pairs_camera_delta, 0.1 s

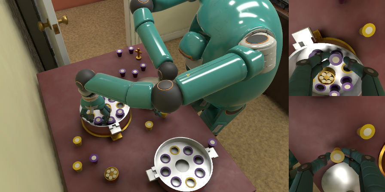R 86 66 1048, 1 66 75, -99 9 -7, 24, tips 0 -21 145, 12 20 146, -12 19 147. L -193 96 994, 2 65 76, -100 4 -1, 32, tips 0 25 146, 12 -25 146, -12 -24 147. Base. Camera 1680, 0 -66 -75

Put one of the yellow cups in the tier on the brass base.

R: position x=-11 y=-21 z=-23 rotation rx=+0.1 ry=+0.1 rz=+0.0 grip=-15 thumb thumb_x=+0 thumb_y=+4 thumb_z=-1 index index_x=+0 index_y=-3 index_z=-1 middle middle_x=+0 middle_y=-4 middle_z=-1 | L: position x=+0 y=-8 z=-10 grip=+2 thumb thumb_x=+0 thumb_y=+1 thumb_z=+0 index index_x=+0 index_y=+0 index_z=+0 middle middle_x=+0 middle_y=-1 middle_z=+0
